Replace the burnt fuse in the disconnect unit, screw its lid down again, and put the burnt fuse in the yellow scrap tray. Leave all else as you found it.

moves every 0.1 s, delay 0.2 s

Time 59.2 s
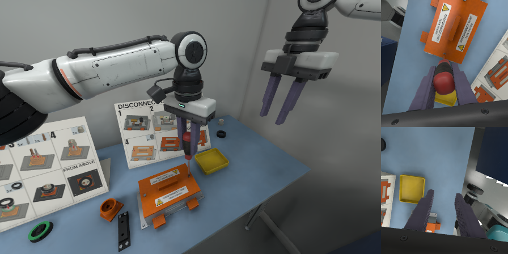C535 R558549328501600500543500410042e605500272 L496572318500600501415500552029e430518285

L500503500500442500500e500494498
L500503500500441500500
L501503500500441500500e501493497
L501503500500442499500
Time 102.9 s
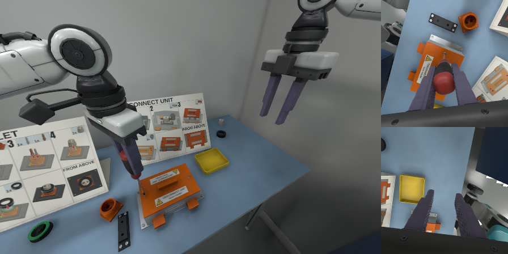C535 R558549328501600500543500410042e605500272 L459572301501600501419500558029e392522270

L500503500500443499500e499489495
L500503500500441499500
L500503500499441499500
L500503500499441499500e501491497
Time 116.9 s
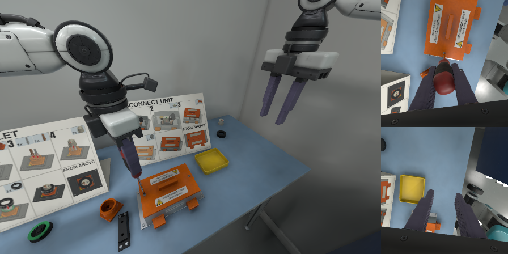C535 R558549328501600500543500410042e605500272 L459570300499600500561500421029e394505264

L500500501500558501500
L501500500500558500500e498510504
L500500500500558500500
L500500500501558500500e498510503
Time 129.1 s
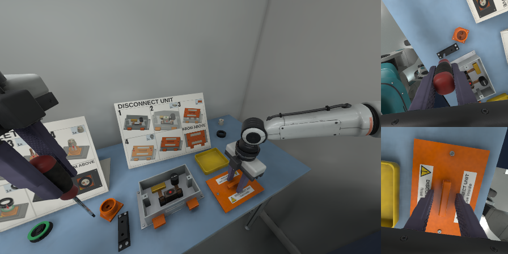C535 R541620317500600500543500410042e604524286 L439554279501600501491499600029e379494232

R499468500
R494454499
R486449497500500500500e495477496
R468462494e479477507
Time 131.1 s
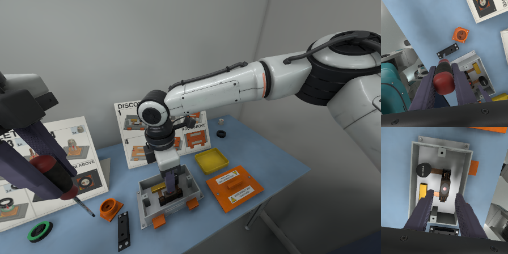C535 R479597305499600500543501410042e552510298 L439554279501600501491499600029e379494232

R501537500
R500537500500499500500
R500529499
R500518500e496507502
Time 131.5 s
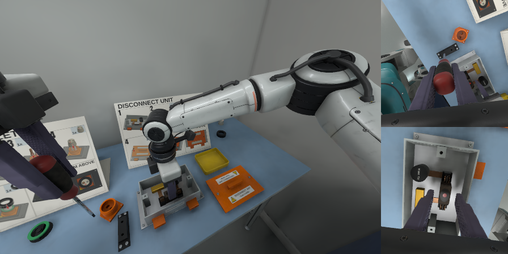C535 R480610305500600500543500410042e551515300 L439554279501600501491499600029e379494232

R500509500e497501500
hold
hold
hold
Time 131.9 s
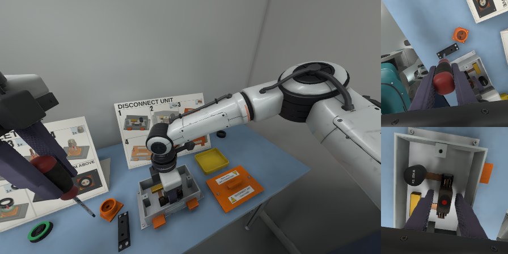C535 R479617305500600500543500410042e549520301 L439555279501600501491499600029e379494232

R500499500500500500460
R500500500500500500460
R500500500500500500460
hold
R500500500500500500460
hold
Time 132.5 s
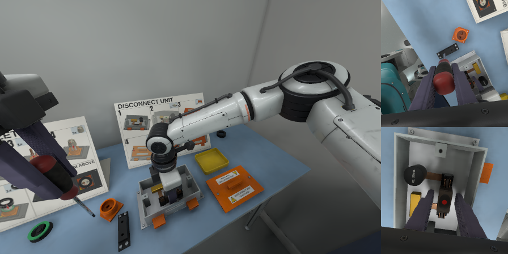C535 R479617305500600500543500410030e549520301 L439555279501600501491499600029e379494232

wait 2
R501498500
R501493500
R500488500
R500483500
R500472500
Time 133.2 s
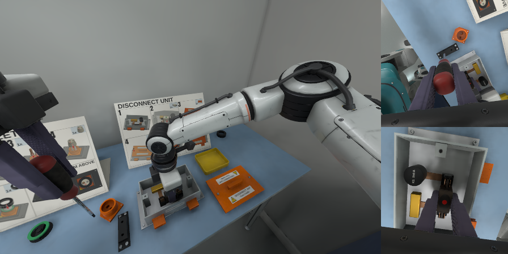C535 R480616305500600500543500410023e549519300 L439555278501600501491500600029e380494231

R500462501
R501466500
R501472500
R500481500
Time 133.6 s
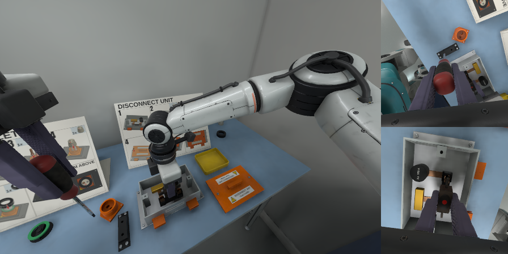C535 R479606305499600501543501410023e551515300 L439554279501600501491499600029e379494232

R500491499
hold
hold
hold
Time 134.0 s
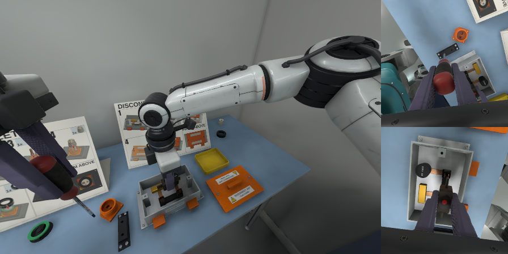C535 R480598305500600500543500410023e552511298 L439555279501600501491499600029e379494232

R509498510500504500500e508497499
R520495522500508500500e518496499
R530493531499511500500e526499500
R536494536500513500500e529501500
R538498539500514500500e529503499
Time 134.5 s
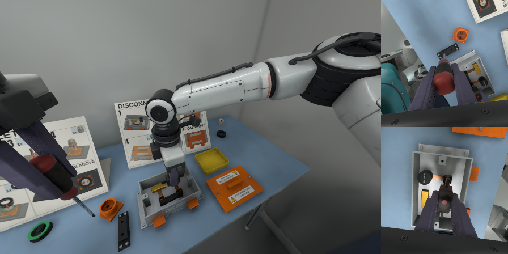C535 R484597310500600500538500407023e556510298 L439554279501600501491499600029e379494232

R539502540500515500500e525505499
R539507539501515499500
R538511538501514499500
R536515537500514500500
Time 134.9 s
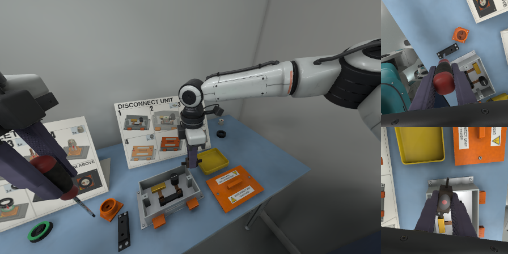C535 R501596327499600499517500401023e569512298 L439555279501600501491499600029e379494232

R534518536501513500500
R528516529501510500500
R520512520501507500500
R510506510501504499500e500501500
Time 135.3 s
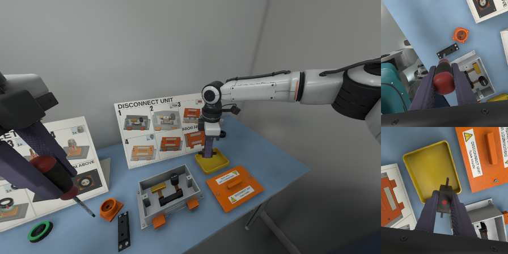C535 R517602343499600500496500400023e576518298 L439555279501600501491499600029e379494232

R503501503
R499498500500500500500
hold
R500502500
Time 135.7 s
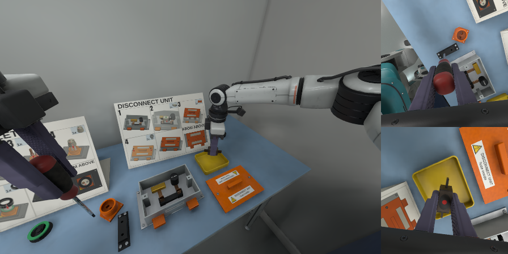C535 R523606349500600501489501401023e576520299 L439554278501600501491499600029e379494232

R500512500
R499522501
R498527501
R499526501
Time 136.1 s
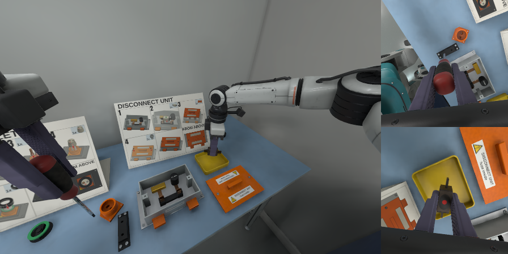C535 R523608349500600500489500401023e576521299 L439554279501600501491499600029e379494232

R500520500
R500513500
R500506500
hold
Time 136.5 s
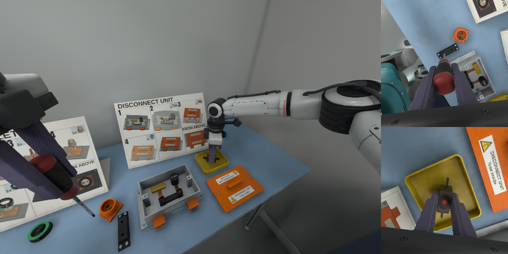C535 R522619349500600500489500401023e575527301 L439554279501600501491499600029e379494232

hold
R500502500500500500521
hold
hold
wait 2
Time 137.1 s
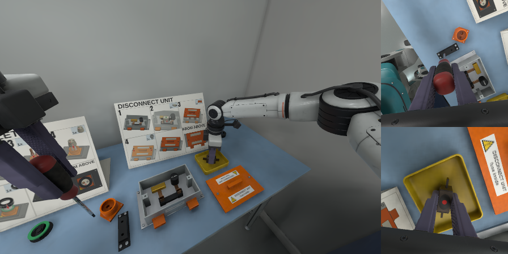C535 R522620349500600500489500401023e575528301 L439554279501600501491499600029e379494232

hold
R500497500e499494499
R500484500
R501470499500499500500
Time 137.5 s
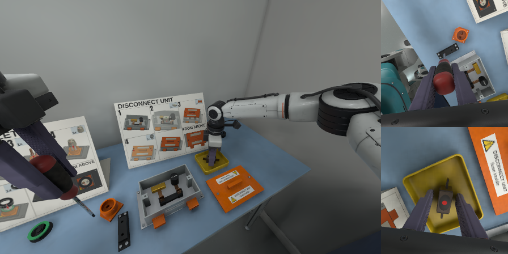C535 R522621349500600500489500401044e575528301 L439554279501600501491499600029e379494232

R504458494500493500500
R509451487500486500500
R516454477499474500500e527477484
R522461468499464500500e534480480
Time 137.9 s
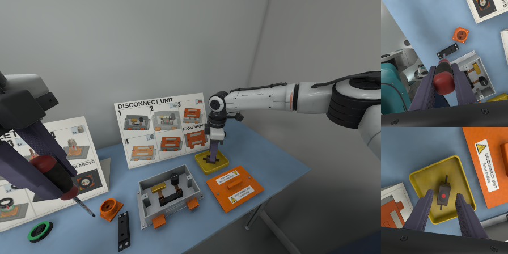C535 R523609348500600501493501400044e577522299 L439555279501600501491500600029e379494232

R526466463499458500500e538486477
R526469463499458499500
R521475469499465499500
R515482478499474499500
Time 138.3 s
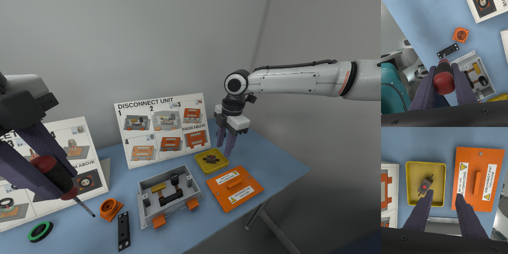C535 R532590335499600501542501409044e592513290 L439555279501600501491500600029e379494232

R509491488499486499500
hold
hold
R499501500499500500500
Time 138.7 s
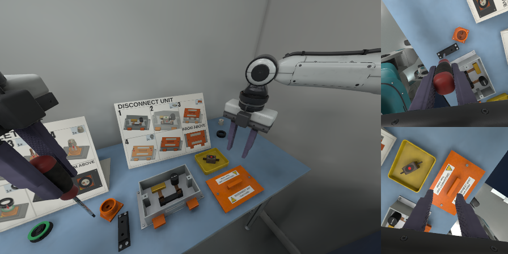C535 R538582325500600501574501433044e602512283 L439555279501600501491499600029e379494232

hold
R500500500
B500500503
B500500509
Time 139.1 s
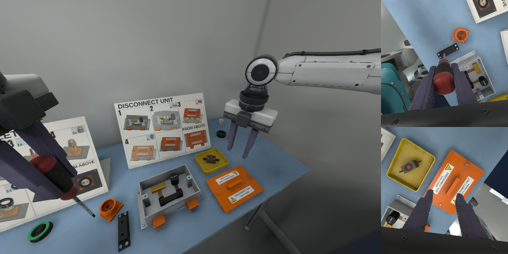C535 R538582325500600500575500433044e601512283 L439555279501600501491499600029e379494232

B500500516
B499500522
B499500527
B499500533
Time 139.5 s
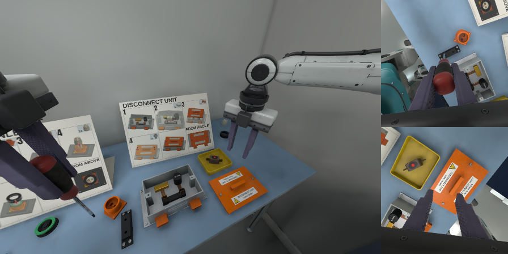C535 R538582325500600500575500433044e602512283 L439555279501600501491499600029e380494233

R499500500 B499500539
L499500499 B499500544
B499500549
B499500555
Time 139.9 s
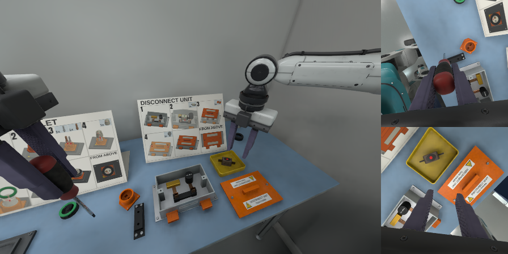C535 R538582325500600500575500433044e603512282 L439555278501600501491499600029e380494234

B499500559
B499500563
B499500567
R499500500 B499500571
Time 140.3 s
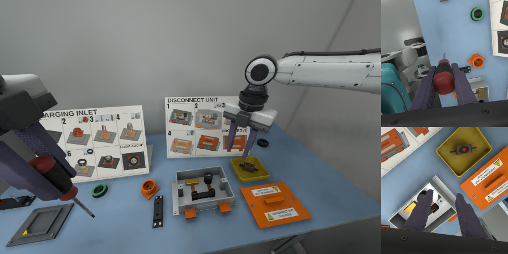C535 R538582325500600500575500433044e603512281 L439555278501600501491499600029e380494234

B499500574
B498500576
B498500579
B498499581
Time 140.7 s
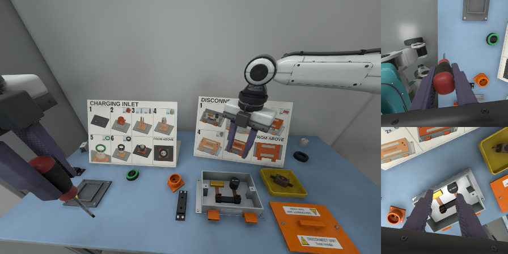C535 R538582325500600500575500433044e603512281 L439555278501600501491499600029e380494235

L499499500 B498499582
B499500582
B499500583
L500500500 B498500583
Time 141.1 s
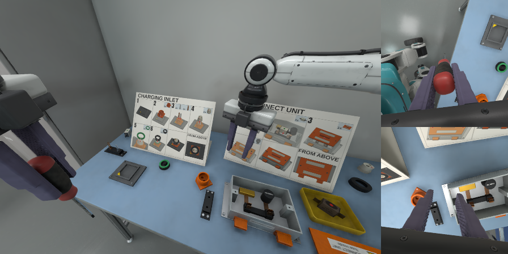C535 R538582325500600500575500433044e603512280 L439554278501600501491499600029e380494235

B498500582
B499500581
B499500580
B498500578
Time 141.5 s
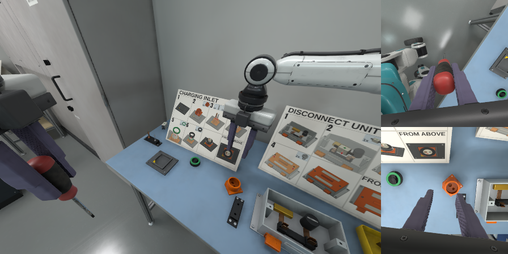C535 R538582325500600500575500433044e603512281 L439554278501600501491499600029e380494235

B498500575
B499500572
B499500569
B499500565
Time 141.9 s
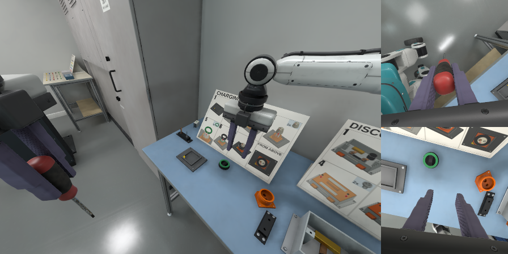C535 R538582325500600500575500433044e603512281 L439554278501600501491499600029e380494235

B499500561
B499500557
R501500500 B499500553
B499500547
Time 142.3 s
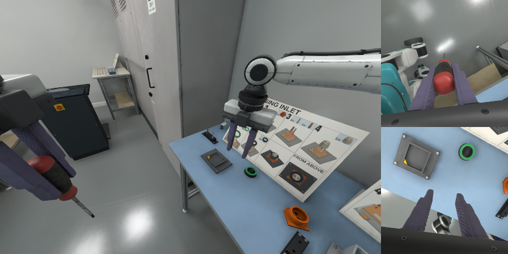C535 R538582325500600500575500433044e603512282 L439554278501600501491499600029e380494234

L501500500 B499500542
B499500536
B499500531
B499500525
